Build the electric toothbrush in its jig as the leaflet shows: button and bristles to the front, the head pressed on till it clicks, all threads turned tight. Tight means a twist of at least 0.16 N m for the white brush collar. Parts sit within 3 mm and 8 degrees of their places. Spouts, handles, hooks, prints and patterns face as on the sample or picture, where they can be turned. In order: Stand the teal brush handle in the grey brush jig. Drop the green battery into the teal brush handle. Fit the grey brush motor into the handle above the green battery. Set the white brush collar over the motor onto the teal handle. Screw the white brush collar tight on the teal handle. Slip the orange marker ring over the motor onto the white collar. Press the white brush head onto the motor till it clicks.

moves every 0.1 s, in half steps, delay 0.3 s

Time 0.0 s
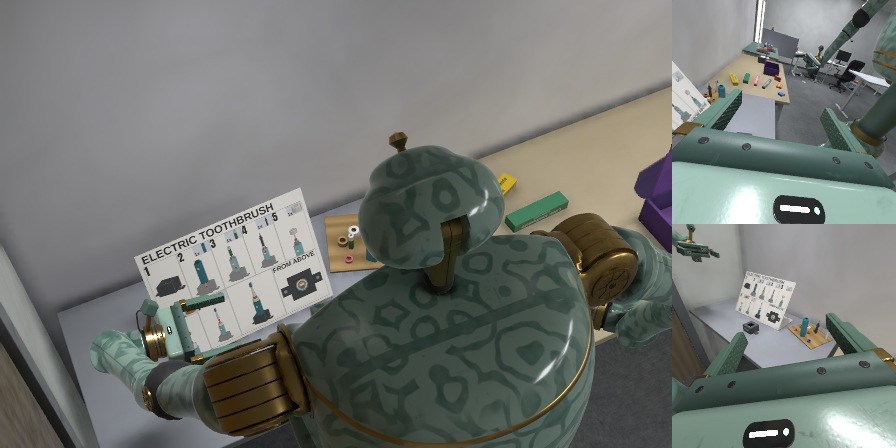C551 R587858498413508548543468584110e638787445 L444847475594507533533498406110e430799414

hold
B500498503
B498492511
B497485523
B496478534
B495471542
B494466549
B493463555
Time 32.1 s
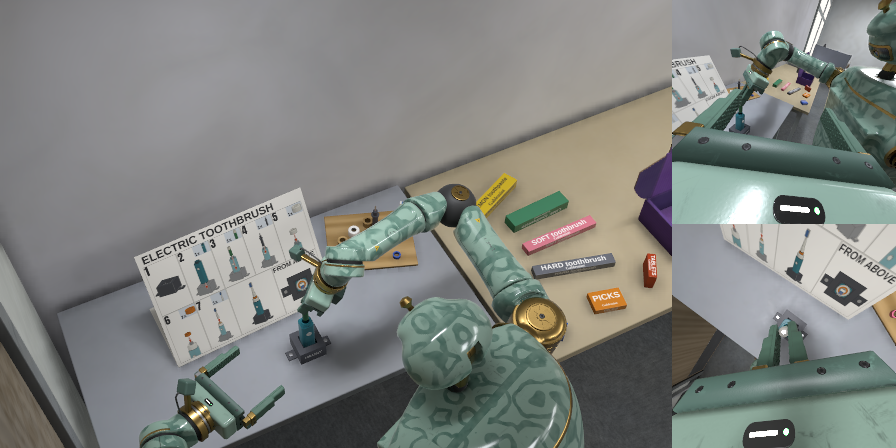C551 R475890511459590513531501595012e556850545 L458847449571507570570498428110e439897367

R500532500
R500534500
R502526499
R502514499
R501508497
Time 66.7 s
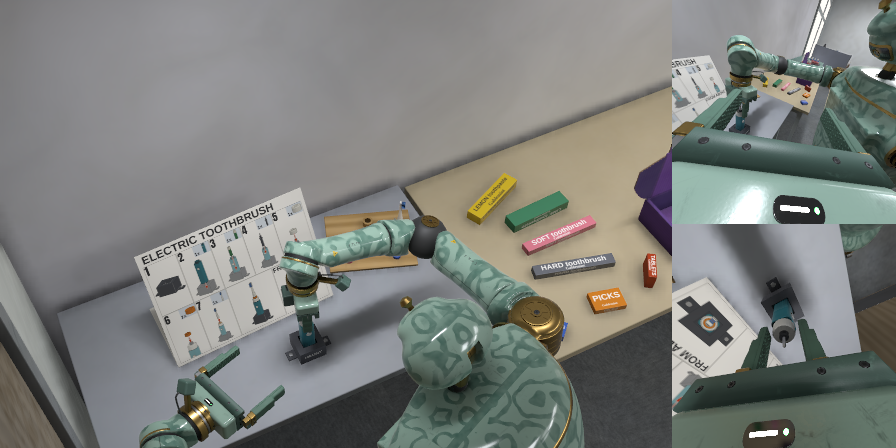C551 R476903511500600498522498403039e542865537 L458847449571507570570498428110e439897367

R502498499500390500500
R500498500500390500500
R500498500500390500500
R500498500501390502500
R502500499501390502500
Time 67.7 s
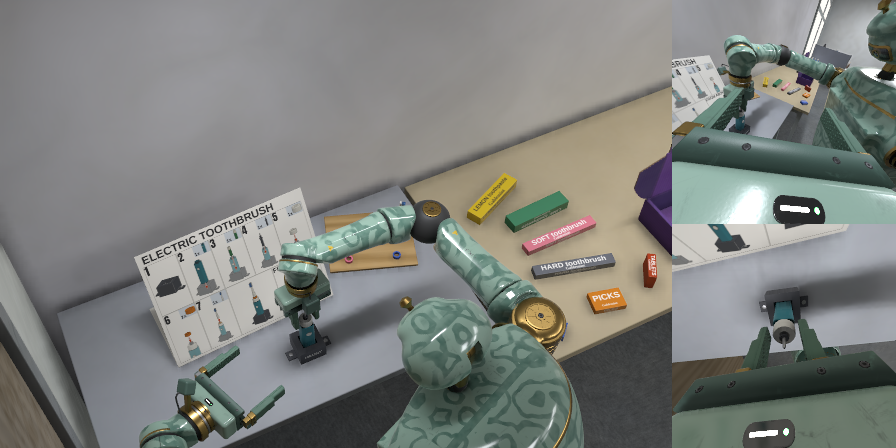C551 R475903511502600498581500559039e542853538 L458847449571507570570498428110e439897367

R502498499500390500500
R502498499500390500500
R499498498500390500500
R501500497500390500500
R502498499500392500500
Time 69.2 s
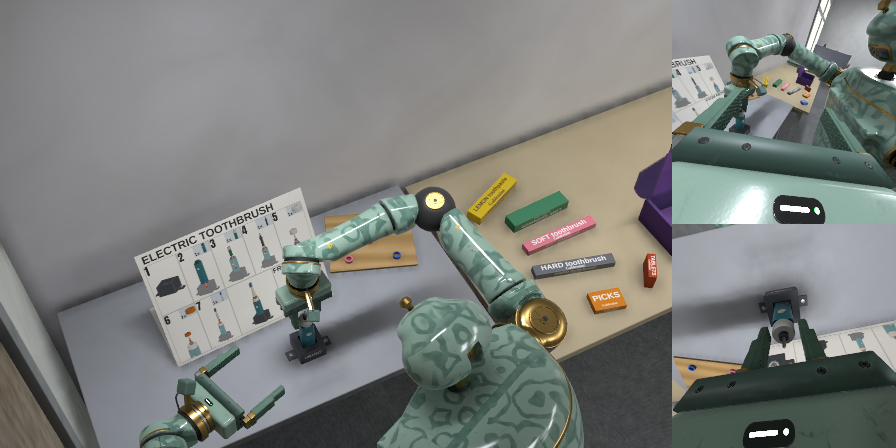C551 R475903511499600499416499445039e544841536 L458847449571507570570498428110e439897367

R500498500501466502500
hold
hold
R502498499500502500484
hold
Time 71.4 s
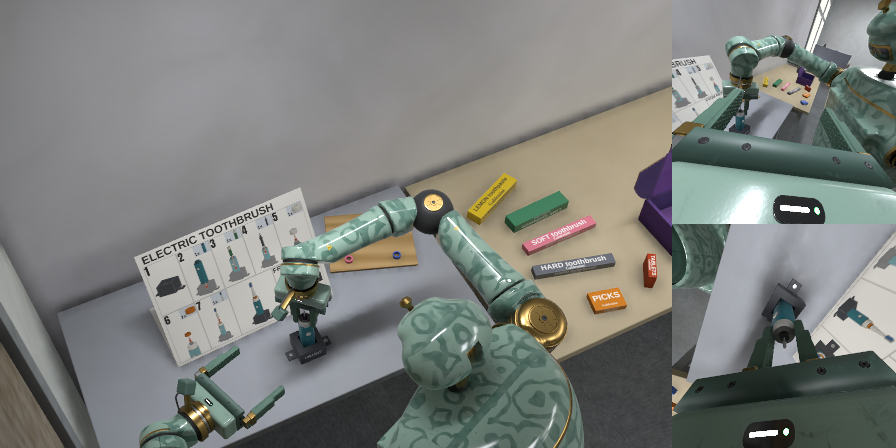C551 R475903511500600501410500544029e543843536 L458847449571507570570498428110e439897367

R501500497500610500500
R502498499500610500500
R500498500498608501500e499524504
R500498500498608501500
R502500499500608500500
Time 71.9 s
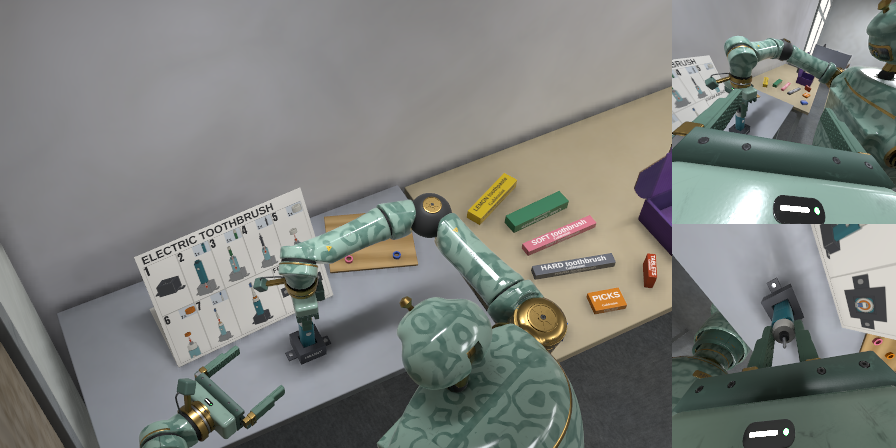C551 R475904511502600500490500600029e542846537 L458847449571507570570498428110e439897367

R502500499500608500500
R502500499500608500500
R500498500498610501500
R499498498498610501500
R499498498500608500500
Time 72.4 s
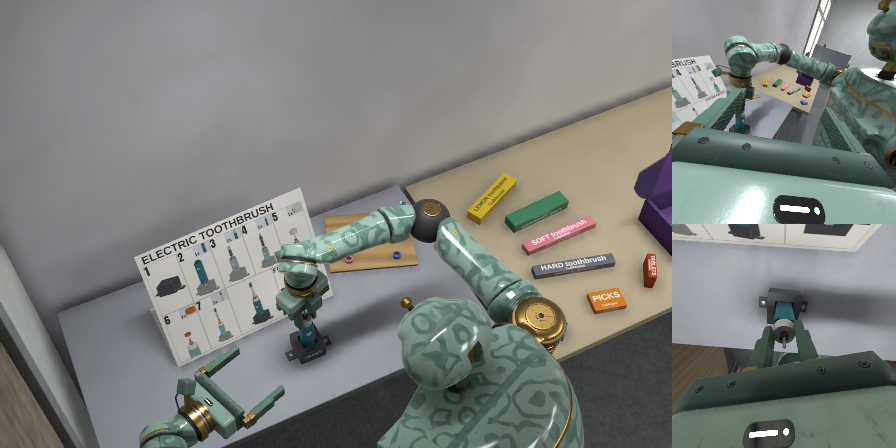C551 R476904511502600499579499561029e542852537 L458847449571507570570498428110e439897367

R501500497500608500500
R501500497498608501500e501532502
R500498500498608501500
R500498500500608500500
R499498498500606500500
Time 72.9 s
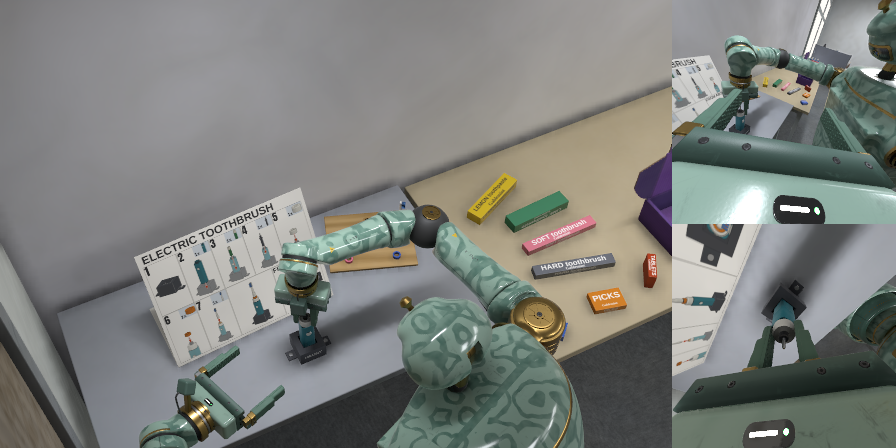C551 R476904511501600498593498464029e542857538 L458847449571507570570498428110e439897367

R501500497501588502500
R500500500500566500500
R500500500500542500500
R500500500500526500500
R502500499500514500500
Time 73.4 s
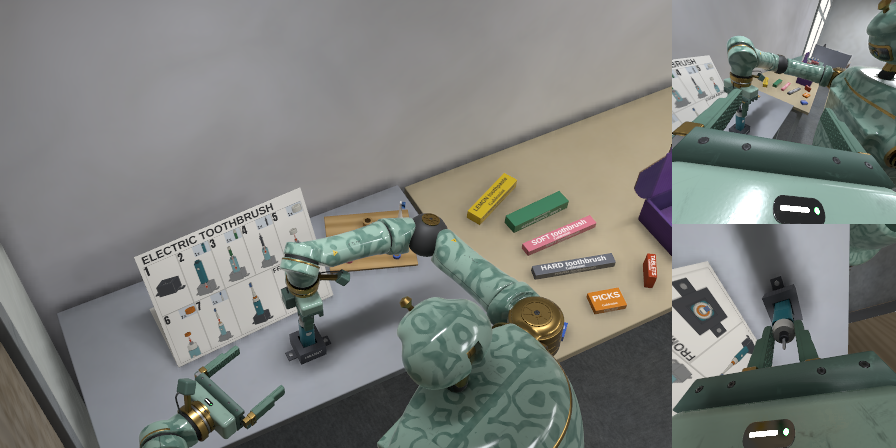C551 R476904511499600498529498404029e542864538 L458847449571507570570498428110e439897367

hold
hold
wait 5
R502500499500510500500
R502500499500516500500
R502500499498518501500
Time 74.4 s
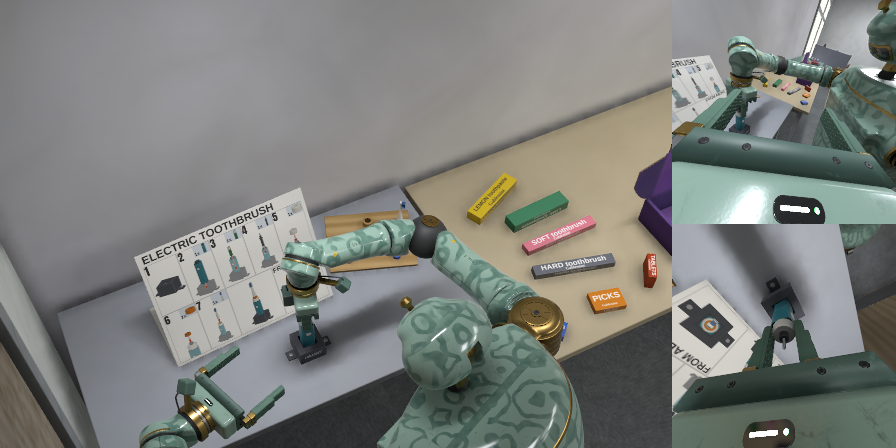C551 R476904511499600498514498401028e542865537 L458847449571507570570498428110e439897367

R500500500498518501500
hold
hold
R502500499500502500515
hold
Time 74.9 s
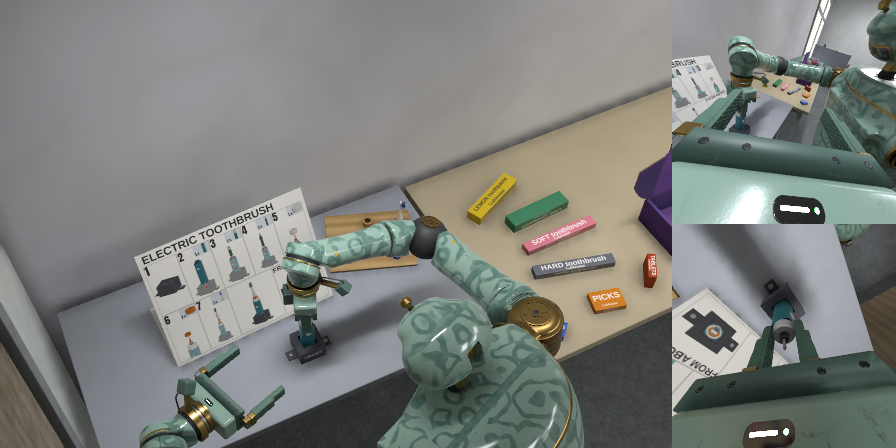C551 R476904511499600498503498400029e542866537 L458847449571507570570498428110e439897367

hold
hold
R500498500500498500500
R500498500500480500500
R500498500500458500500
R500500500500440500500
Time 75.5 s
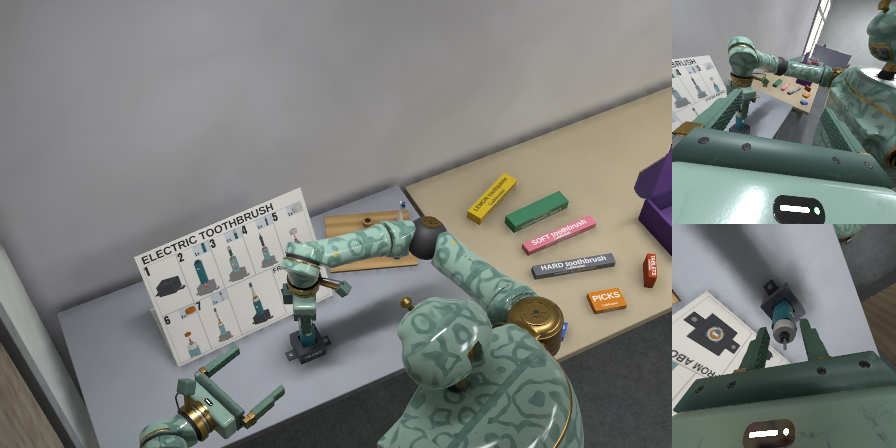C551 R476904511499600498501498400044e542866537 L458847449571507570570498428110e439897367

R502500499500432500500
R502498499500436500500
R502498499500446500500
R502498499501470502500
R500500500501490502500
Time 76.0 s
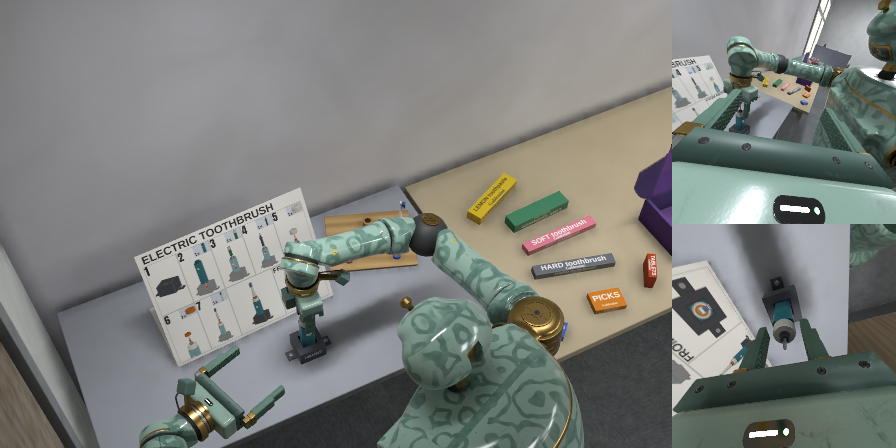C551 R476904511500600497541498409044e542863538 L458847449571507570570498428110e439897367

Re497508499
hold
hold
hold
hold
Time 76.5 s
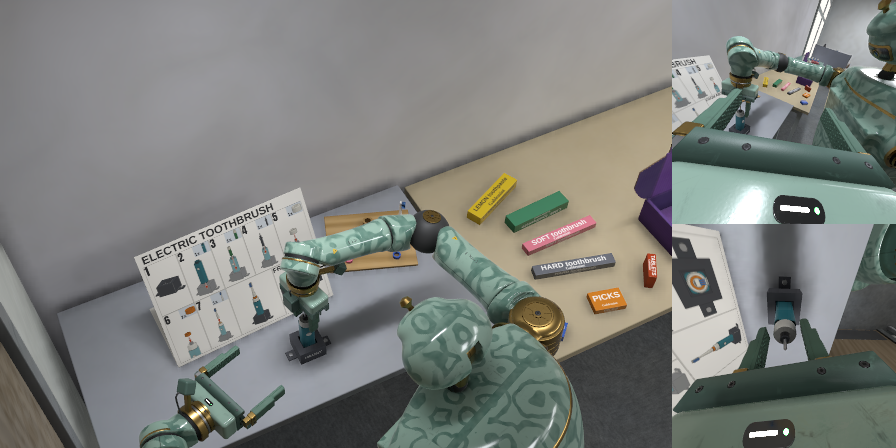C551 R476904511500600497563498422044e542862538 L458847449571507570570498428110e439897367

R502498499
R501496497
hold
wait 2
R501484502
R504466505502498499500
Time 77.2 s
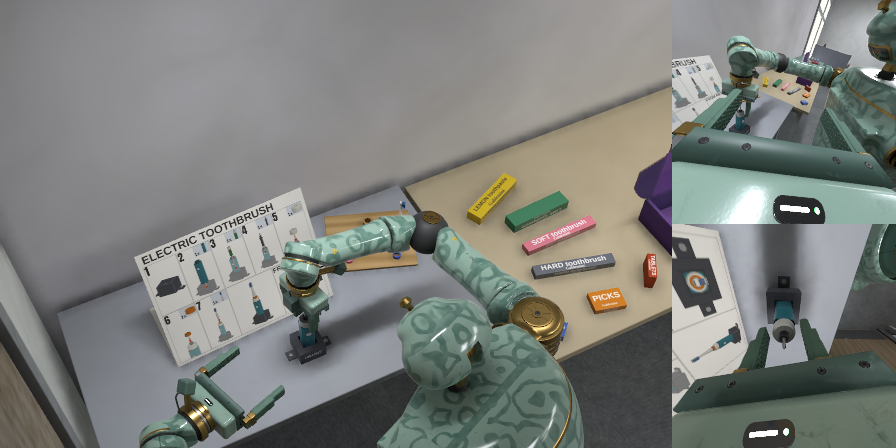C551 R476904511499600497563498422044e542862538 L458847449571507570570498428110e439897367

R510458516503494497500
R518462532502488495500
R530484553506478494500
R538506571510470492500
R543520580512468492500
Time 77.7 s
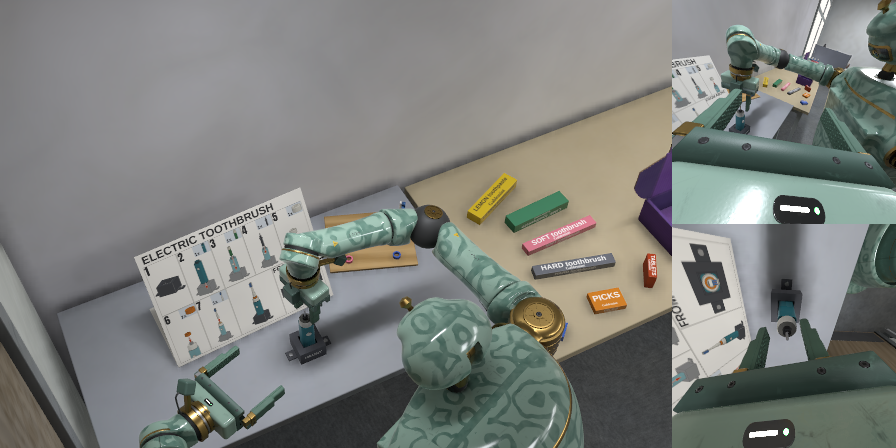C551 R477896515502600499566498425044e543856539 L458847449571507570570498428110e439897367

R545526584512466492495
R546528588512464492500
R544528588513466493500
R544528586515466495500
R543528585515464495500
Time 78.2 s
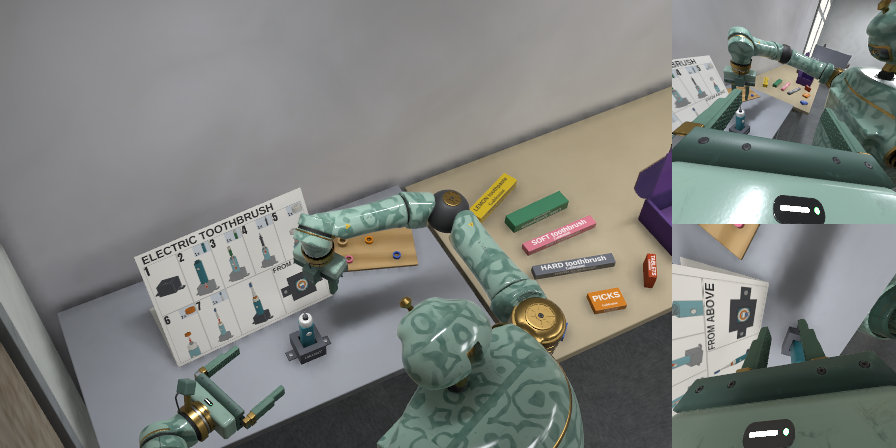C551 R489901536507599510586499449039e556852545 L458847449571507570570498428110e439897367

R542526587515464495500
R542526587516466497494
R542526587515466499500
R541528585515466499500
R541528585515466499500
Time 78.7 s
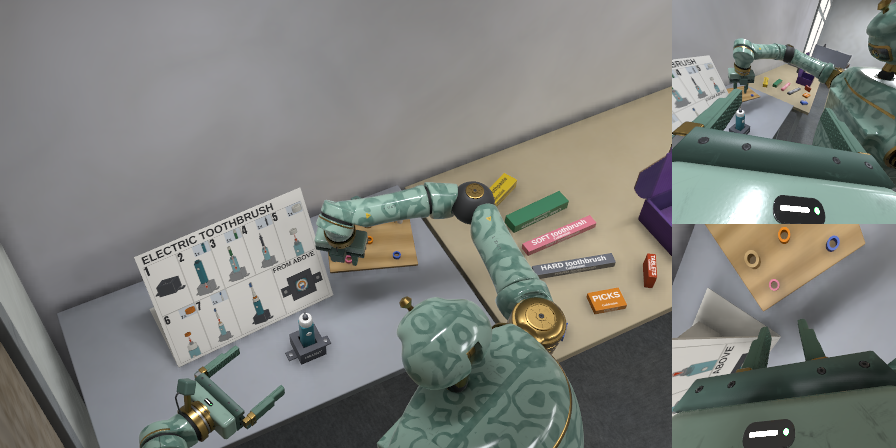C551 R499908558507597524597499476034e567853550 L458847449571507570570498428110e439897367

R540528583515466501500
R535532575515466501500
R526534561513470502500
R515532537510478503500
R505526515508486504500
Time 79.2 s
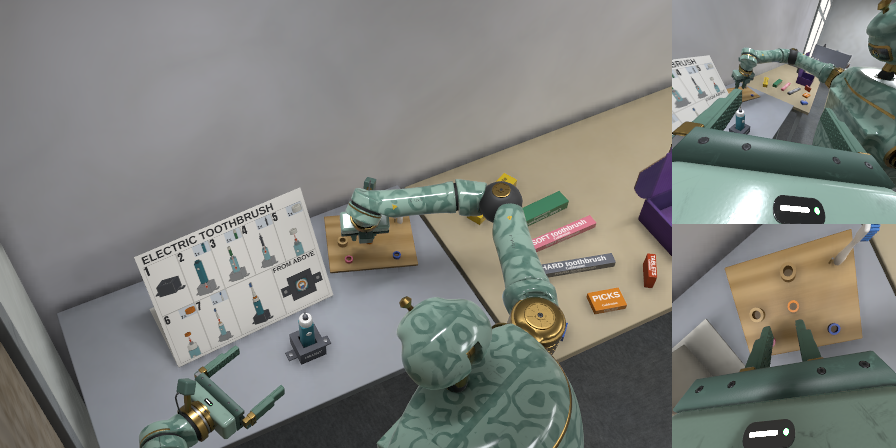C551 R511917581497593537600500509033e582857553 L458847449571507570570498428110e439897367

R501514502
R502504499500498500500
hold
hold
R500510500
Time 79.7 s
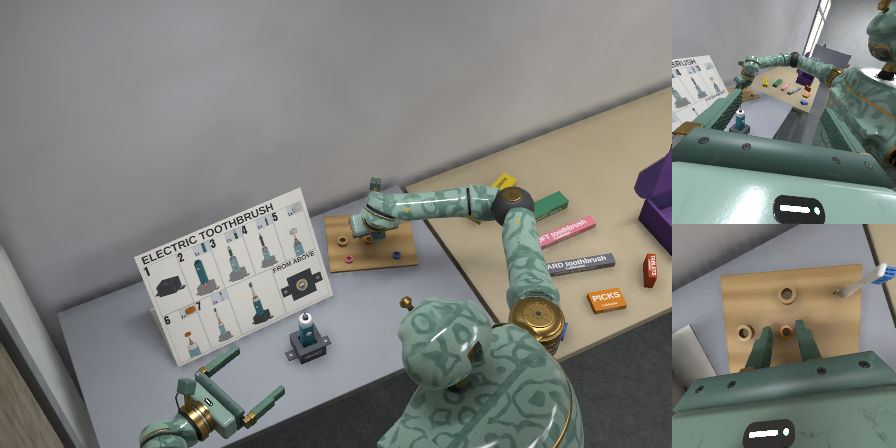C551 R513923588490590542597500523033e590862553 L458847449571507570570498428110e439897367

R502522499
R502526499
R502520499
R500510500
R500502500
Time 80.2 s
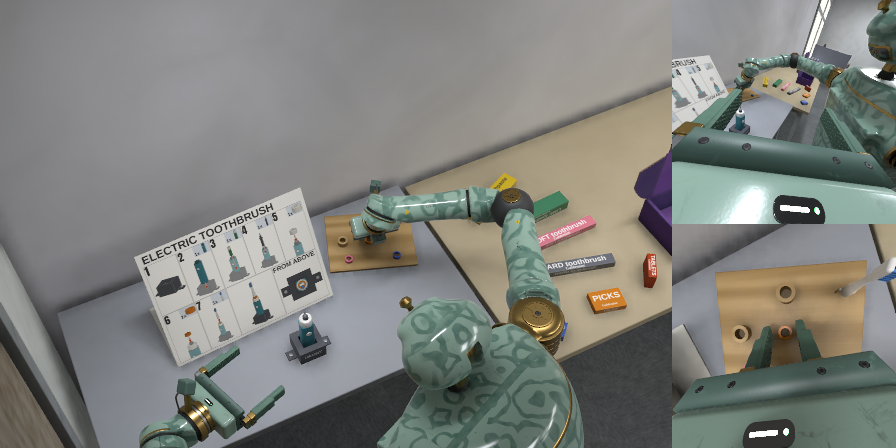C551 R514927588490590541597500524033e590863553 L458847449571507570570498428110e439897367

hold
hold
R502498499500500500468
hold
hold
hold
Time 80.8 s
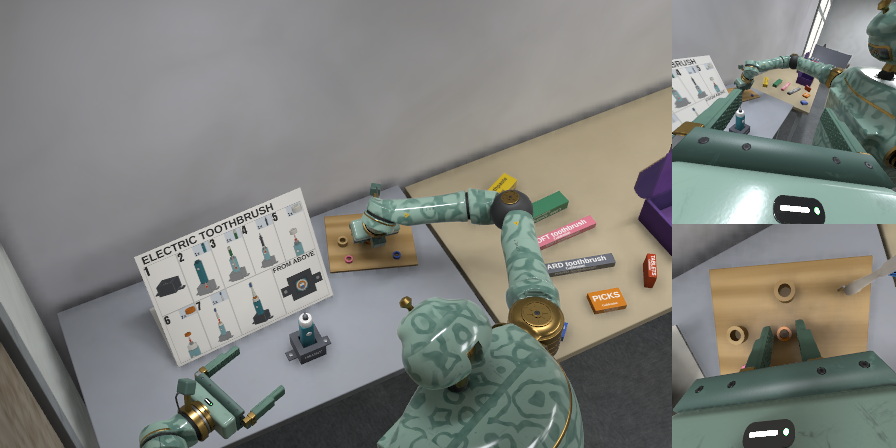C551 R514929588490590542597500524021e589864553 L458847449571507570570498428110e439897367

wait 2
R499484498
R499466496
R495442487500496500500
R489428474500492500500
R477428453500484500500
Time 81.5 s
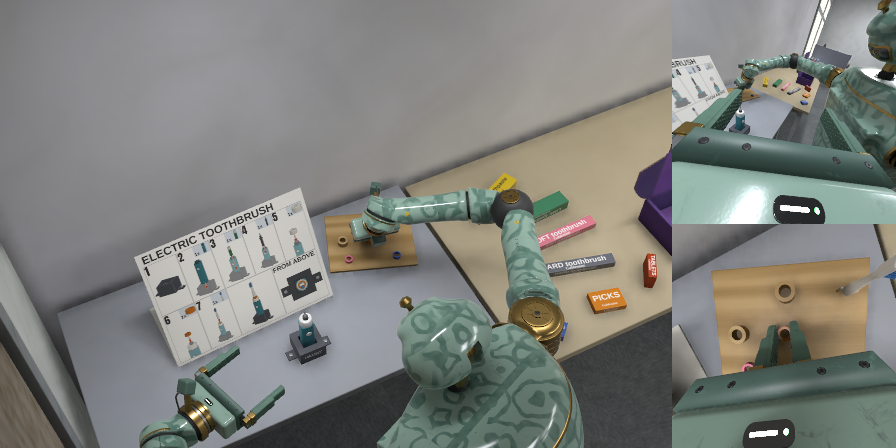C551 R514927588490590542597500524017e589864553 L458847449571507570570498428110e439897367

R468438433500478500500
R461452420500474500500
R456460414500472500500
R453464410500470500500
R455466410500470500500
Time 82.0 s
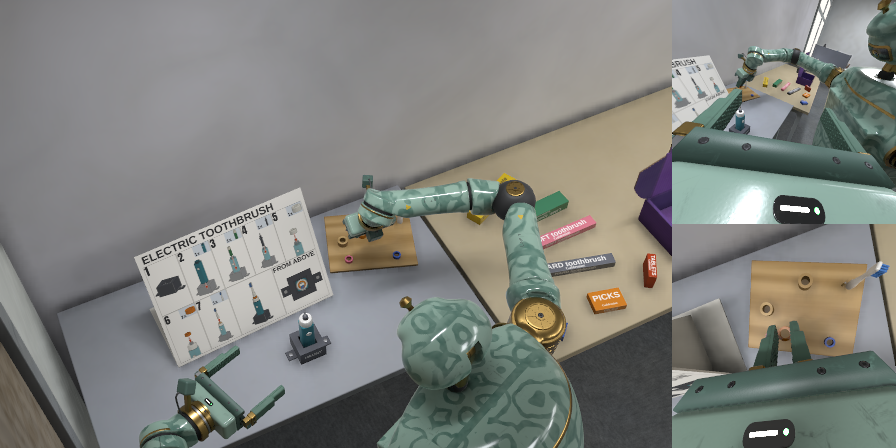C551 R508909576484590540593500537017e589856553 L458847449571507570570498428110e439897367

R455466410500470500500
R454466408499472498500
R455466410500472500500
R455466410498470501500
R457466409498470501500
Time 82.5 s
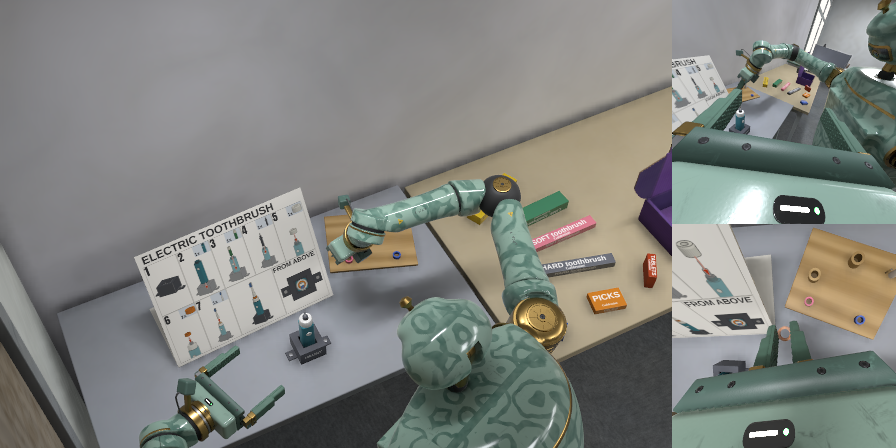C551 R495900552474590535579500561017e581851552 L458847449571507570570498428110e439897367

R456466407500470500500
R457466409500470500500
R458468413498472501500
R465478425498476501500
R471492442500480500500
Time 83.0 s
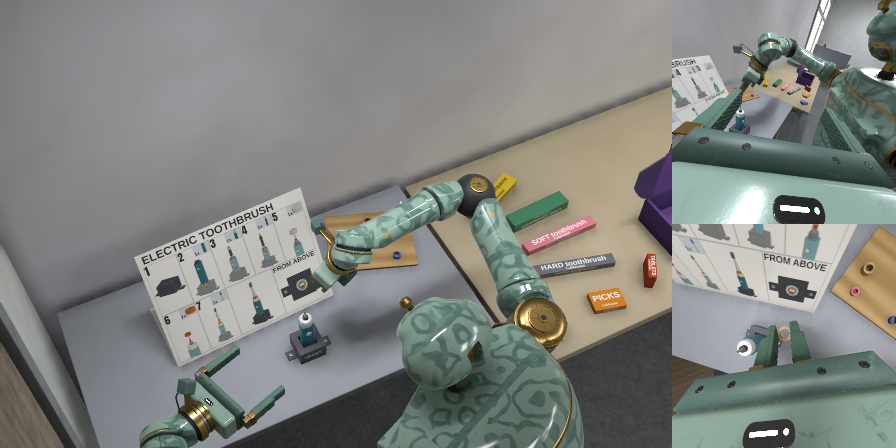C551 R482891527466590526560499580017e566846548 L458847449571507570570498428110e439897367

R483508464500488500500
R493518481
R500514494500498500500
hold
hold
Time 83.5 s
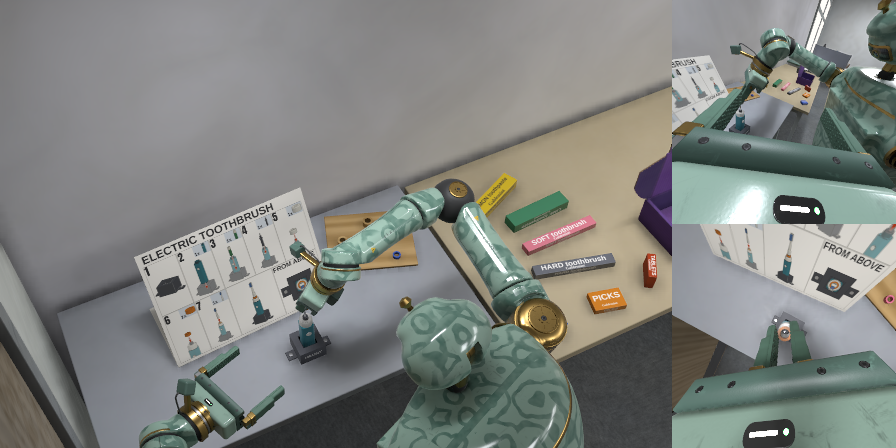C551 R474889512462590519545500589017e554843543 L458847449571507570570498428110e439897367

hold
R499506503501500502500
R499514503
R499524503503500501500
R500528500
R502526499
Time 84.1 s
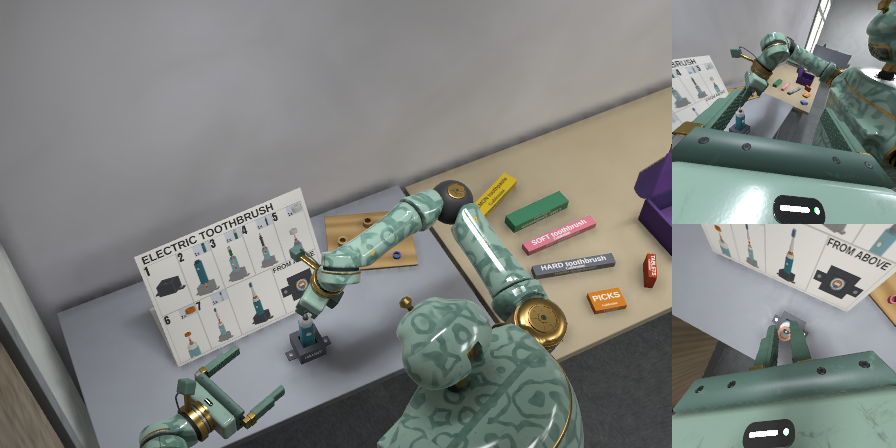C551 R474891511461590519544500590017e554845543 L458847449571507570570498428110e439897367

R502520499
R500514500
R500510500
hold
hold
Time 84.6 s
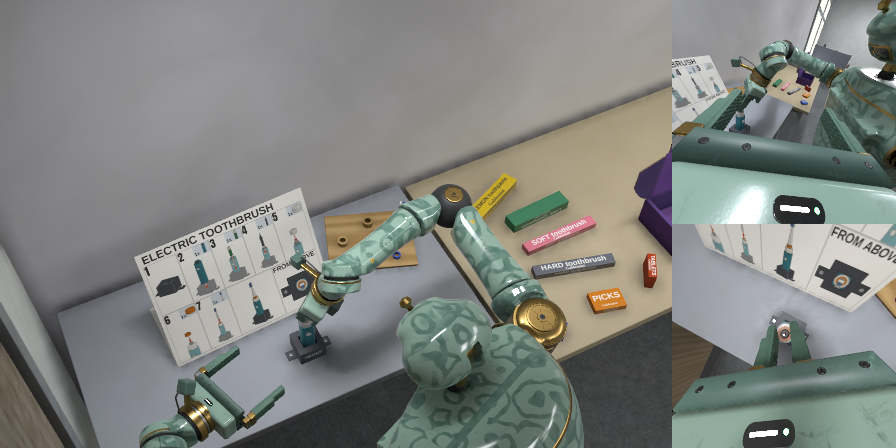C551 R474898512461590520544499590017e553849544 L458847449571507570570498428110e439897367

R502500499
hold
R501500497500500500521
hold
hold
R500498500
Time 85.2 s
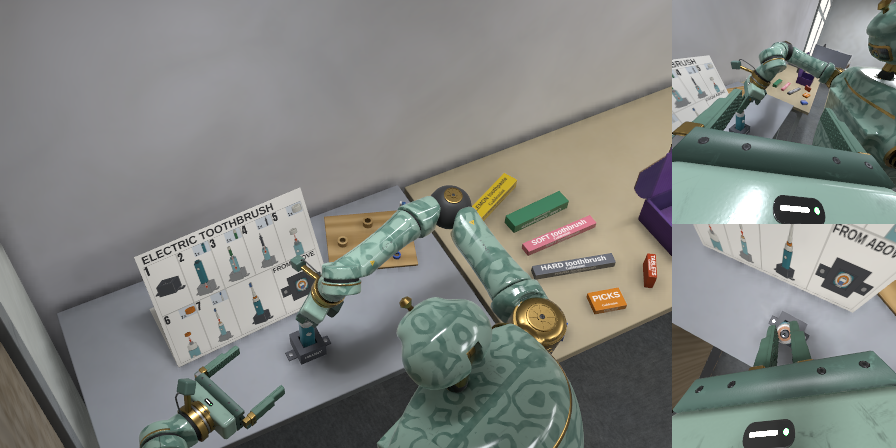C551 R474899512461590520544499590017e553849544 L458847449571507570570498428110e439897367

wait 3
R503482501
R506466504
R512454515500498500500
R521454531500496500500
R537474557500494500500
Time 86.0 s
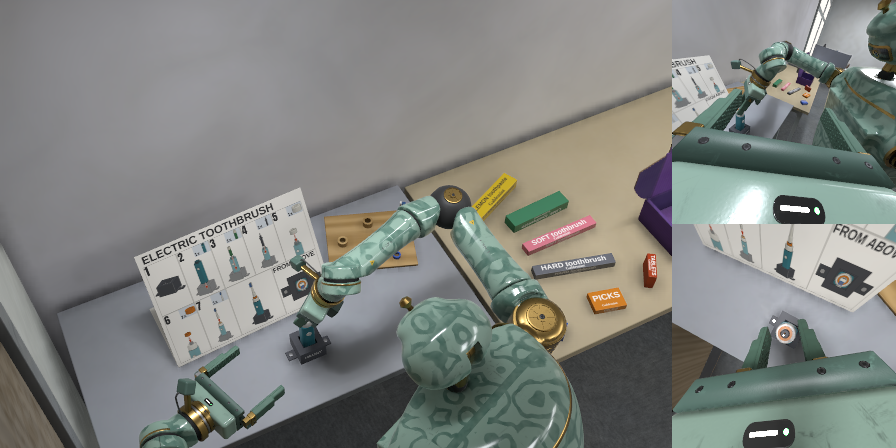C551 R474897512461590520544499590038e554848544 L458847449571507570570498428110e439897367

R550496576500492500500
R557510584500492500500
R559512587500492500500
R559514589499490498500e595518517
R559516589499490498500e588514509
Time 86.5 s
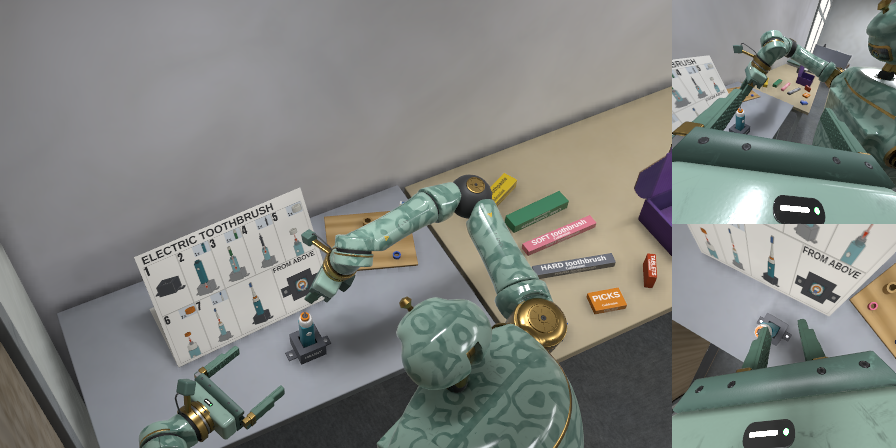C551 R482890523460590518540499592038e567846549 L458847449571507570570498428110e439897367

R561516589500492500500
R561514587500492500500
R559514587500490500500
R559514589502490499500
R559516589501490497500
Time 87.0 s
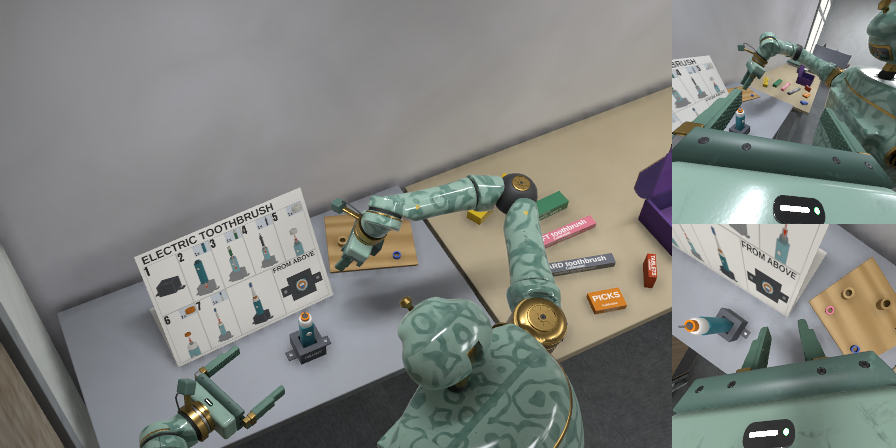C551 R498894547458590514532500595038e592851552 L458847449571507570570498428110e439897367

R559514589499492498500
R559514589500492500500
R559514587500490500496
R559514587500490500500
R559516587502490499500
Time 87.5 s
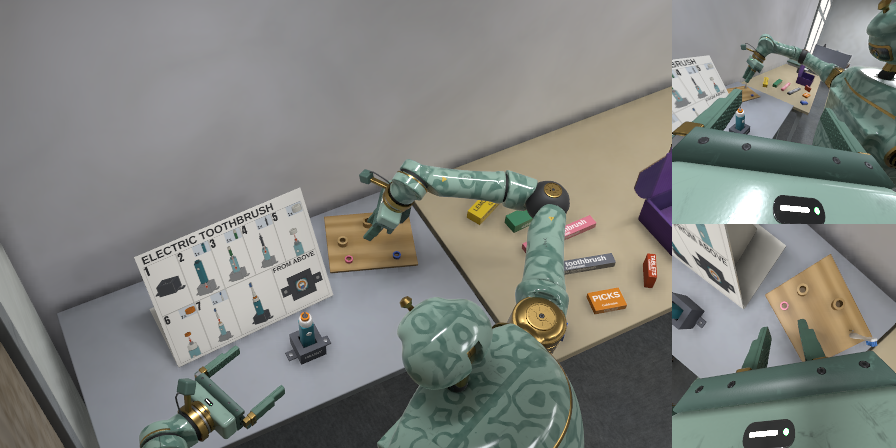C551 R514898571458590510523500597038e608856550 L458847449571507570570498428110e439897367

R554520581502492499500
R548524568500492500500
R531528544
R514528521502498499500
R504518505
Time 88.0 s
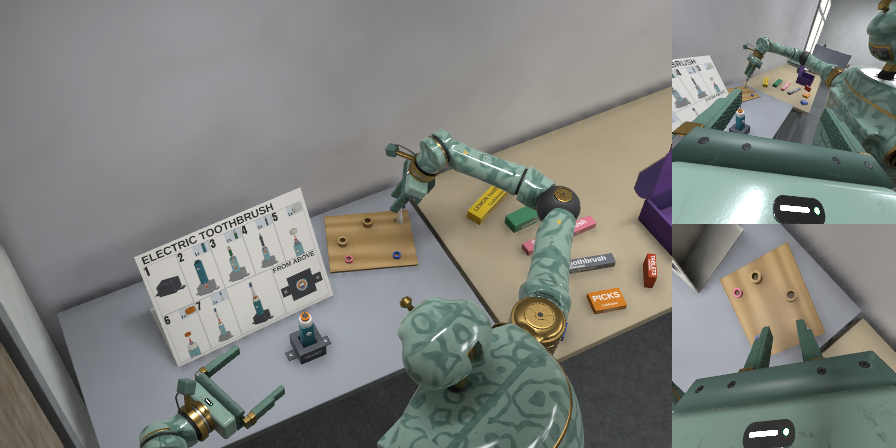C551 R530903595457590506514500599034e613858549 L458847449571507570570498429110e439897367

hold
hold
R500510500
R499524503
R498536501e496504501
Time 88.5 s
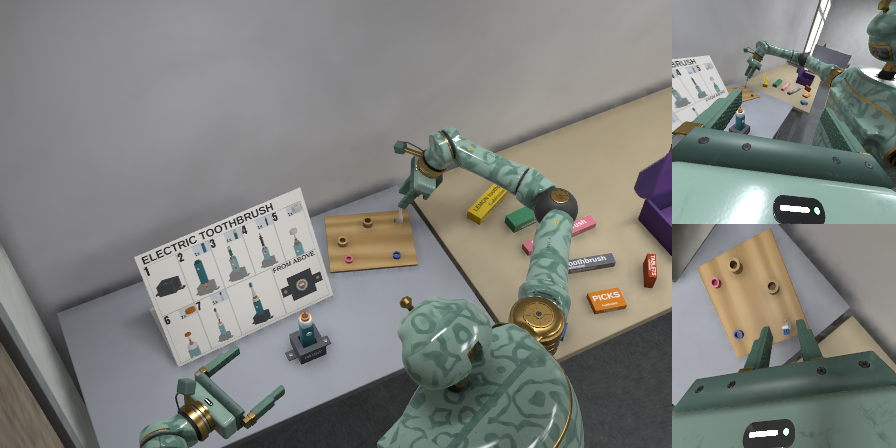C551 R535908601457590505512500599034e612860549 L458847449571507570570498428110e439897367

R500542500
R499544498
R499546498
R500546500
R502542499
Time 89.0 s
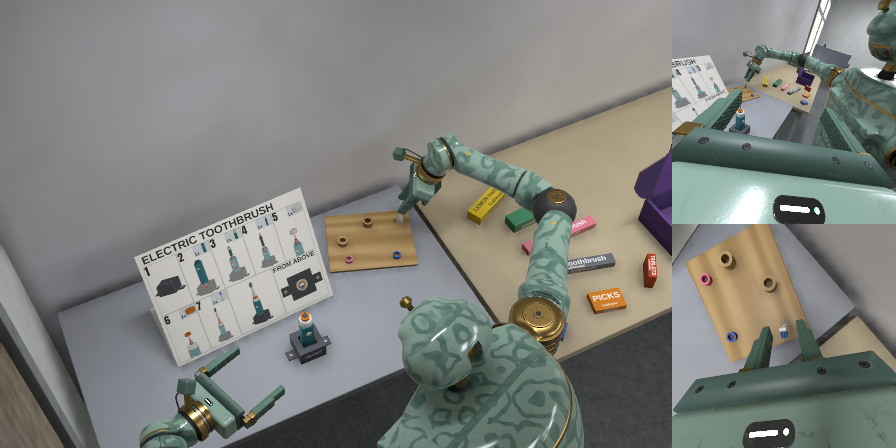C551 R534915601457590505512500599034e611861549 L458847449571507570570498428110e439897367

R502532499
R502522499
R500512500
hold
hold
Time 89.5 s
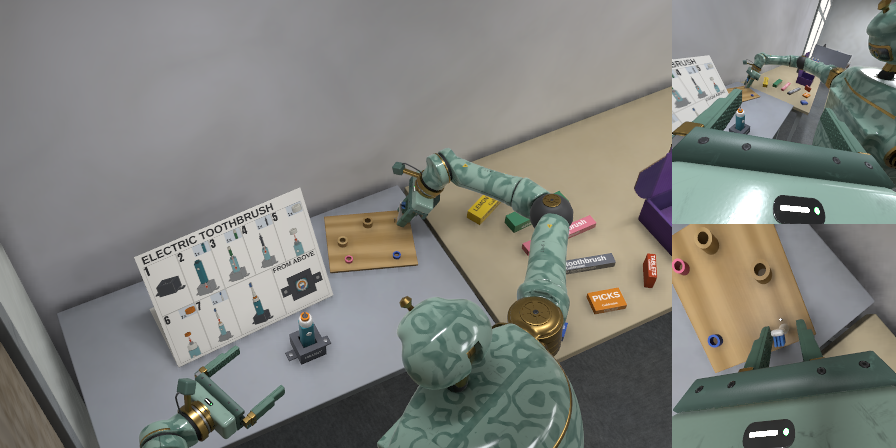C551 R534927601457590505512500599034e610865550 L458847449571507570570498428110e439897367

hold
R501498497500500500466
hold
hold
hold
hold
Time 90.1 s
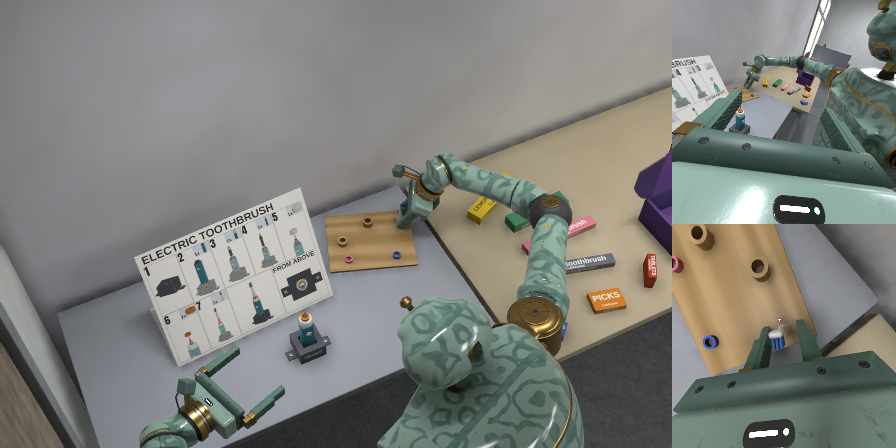C551 R534929601457590505512500599019e610866550 L458847449571507570570498428110e439897367

hold
R500482500
R500464500
R498450494500502500500
R493444486500504500500
R479450465500510500500
R465460444500518500500
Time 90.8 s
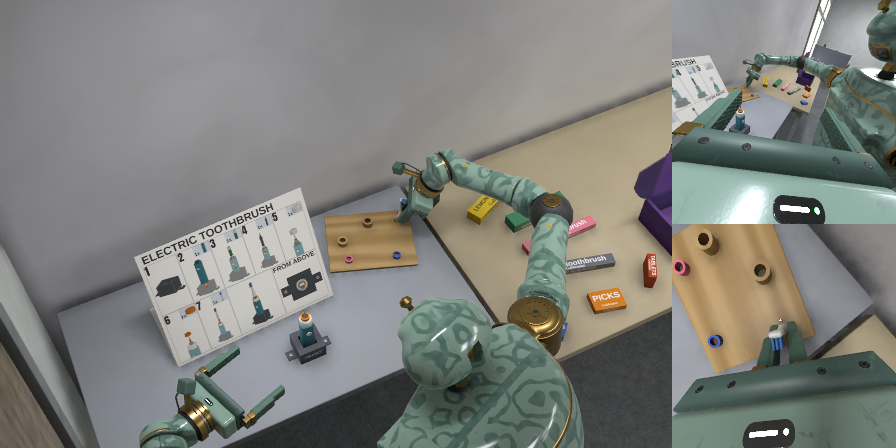C551 R534925601457590505512500599012e611865550 L458847449571507570570498428110e439897367

R453466428500522500500
R447468417500524500500
R444466414498526501500
R443466412498528501500e471482508
R445468411498528501500e459480510
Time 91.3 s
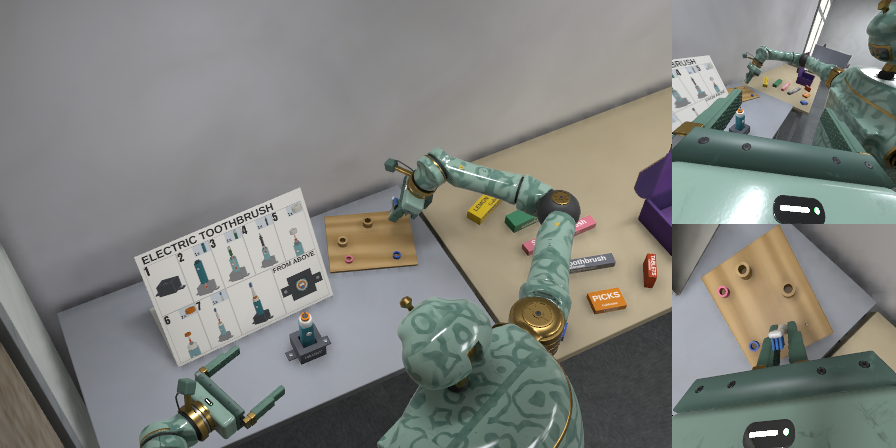C551 R527913590458590511524499597012e613861549 L458847449571507570570498428110e439897367

R446468413500526500500e451482511
R446468413500526500500e440478511
R446466413498528501500
R446466413498528501500
R446468413500528500500
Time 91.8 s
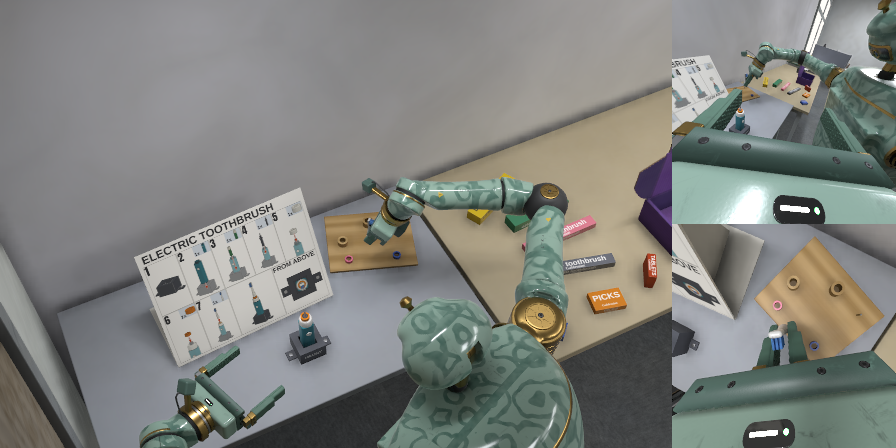C551 R512905567462590521547499588012e605857551 L458847449571507570570498428110e439897367

R446468413500526500500
R446468413498526501500
R446468413498526501500
R446468413501526502500
R448466413501526502500
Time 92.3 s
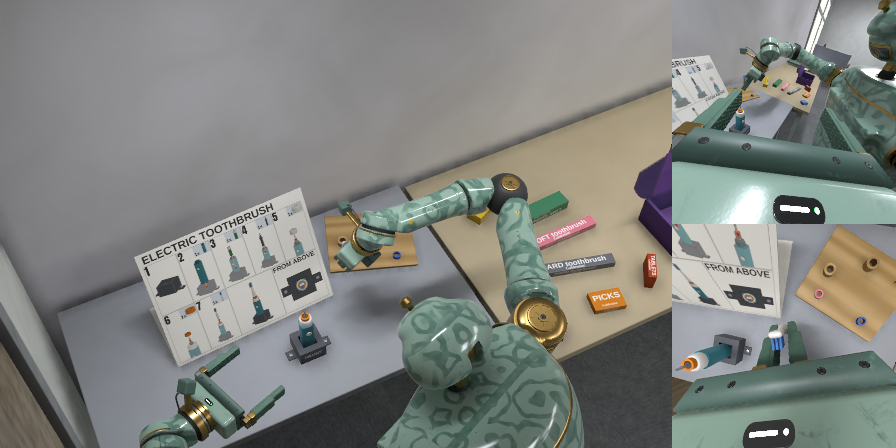C551 R496896544469590530568499573012e581849552 L458847449571507570570498428110e439897367

R448468414500526500500
R454478425498524501500
R463490439498518501500
R478506461500510500500
R491518482500506500500
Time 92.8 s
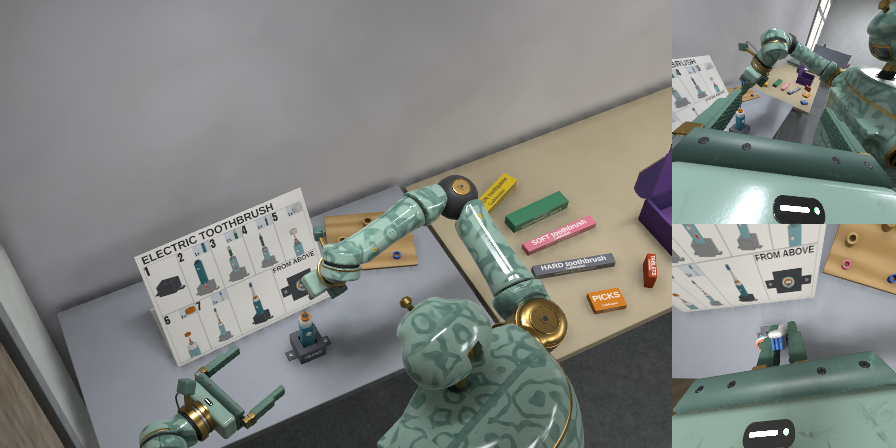C551 R481887520477590537584500554012e553839542 L458847449571507570570498428110e439897367

R498516494
hold
hold
hold
R502506499
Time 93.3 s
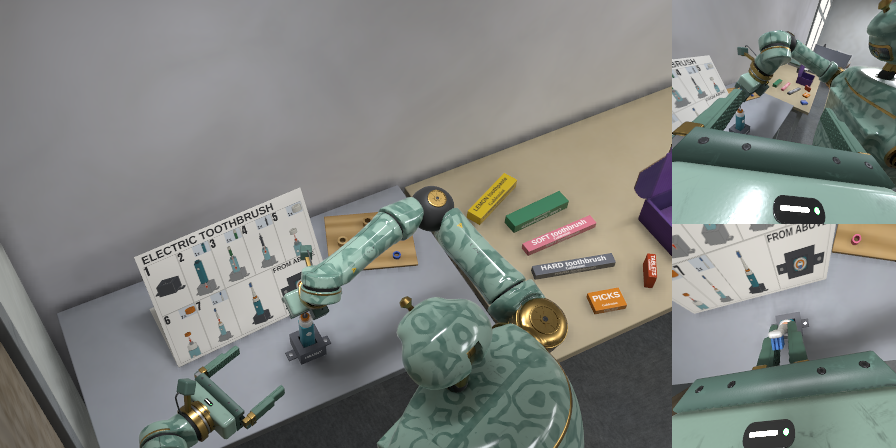C551 R475889511481590539590500544012e543839535 L458847449571507570570498428110e439897367

R502512499500502500500
R502516499
R501516497
R501520497
R502522499
R500520500
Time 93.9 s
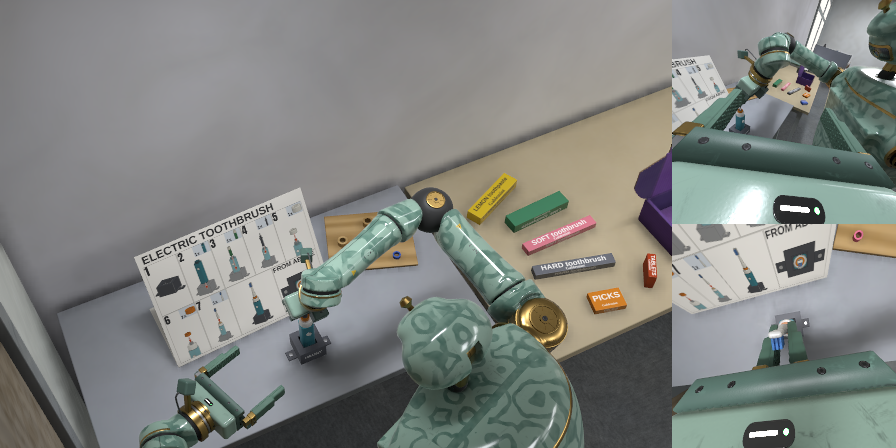C551 R475891511481590539590500544012e542840535 L458847449571507570570498428110e439897367

R500514500
hold
R502502499
hold
hold
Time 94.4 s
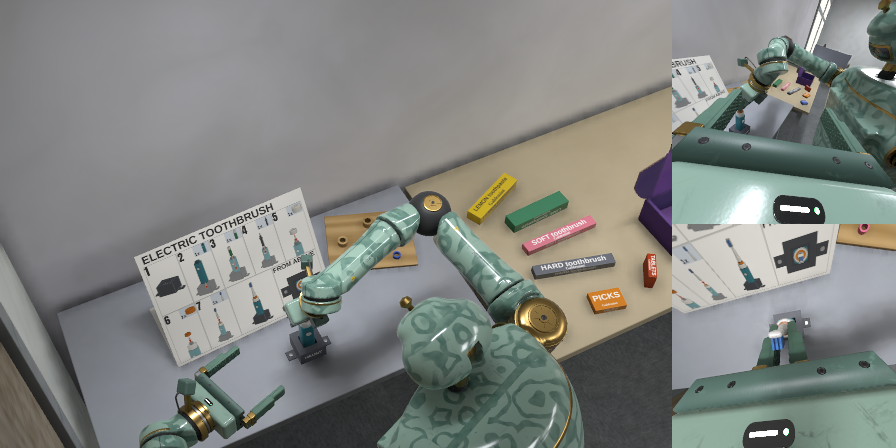C551 R475896511481590539590500544012e542844535 L458847449571507570570498428110e439897367

R501506502499500498500
R501512502
R501518502497500499500
R501526504495500498500
R499530504
R499534504
hold
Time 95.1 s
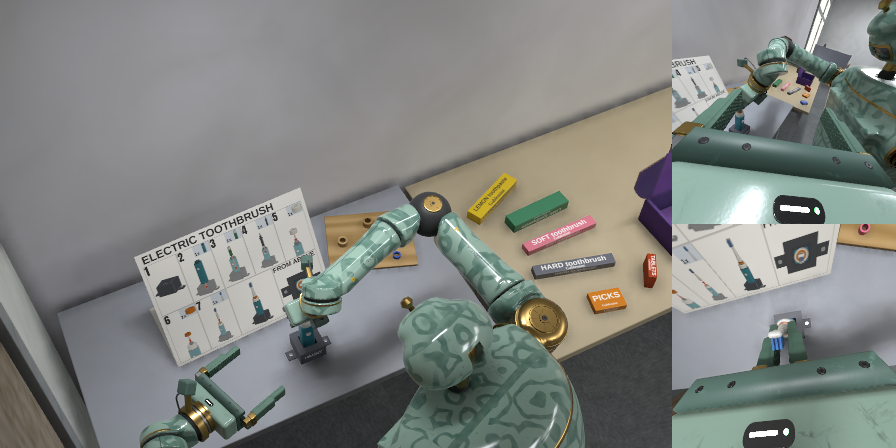C551 R475896511481590539590500544012e542844535 L459847449571507570570498428110e439897367

hold
R501526504
R503516503499500496500
R503508501
R502500499499500498500
R502494499
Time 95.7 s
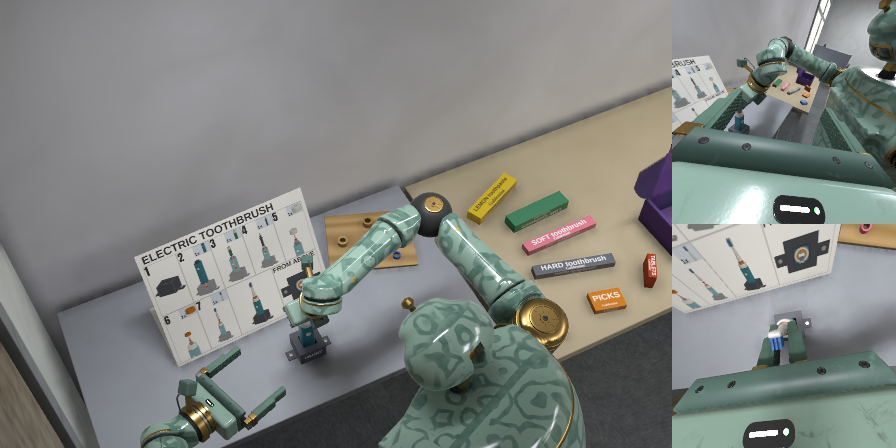C551 R475897511481590539590500544012e542844536 L459847449571507570570498428110e439897367

R502490499
hold
hold
R500498500
hold
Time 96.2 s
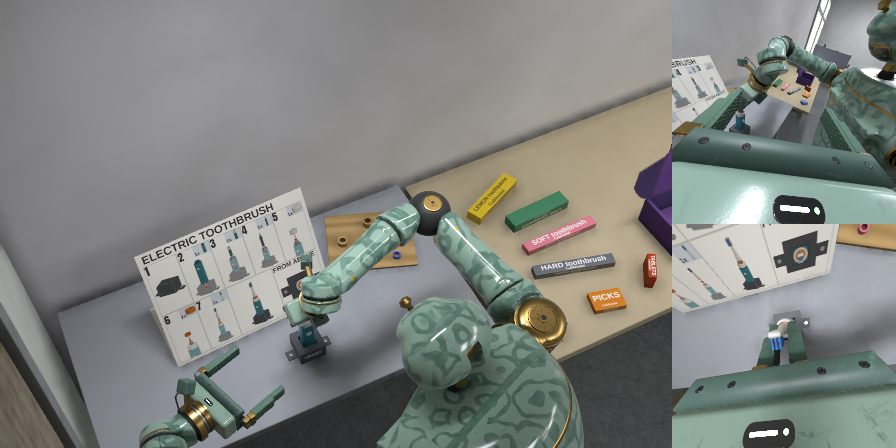C551 R476896511482590539590499544012e542843535 L458847449571507570570498428110e439897367

hold
R502502499
R502504499
R500506500
hold
R502502499
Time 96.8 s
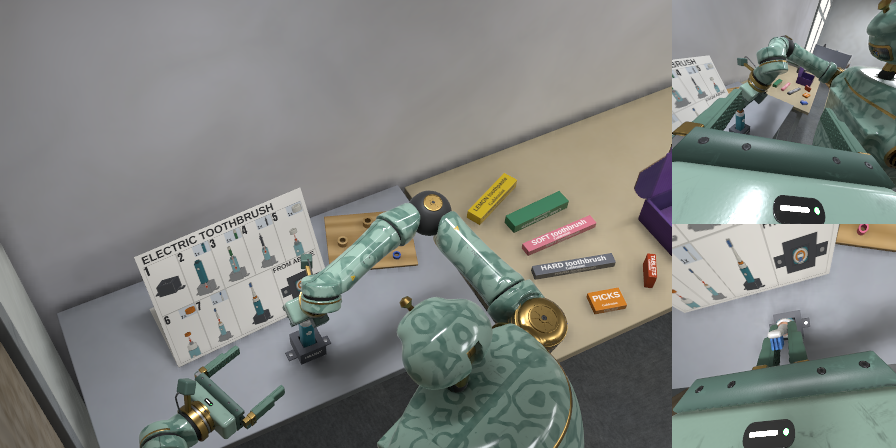C551 R476896511482590539590499544012e542843535 L458847449571507570570498428110e439897367

hold
hold
hold
R502500499502502499522
hold
R500500500500500500500
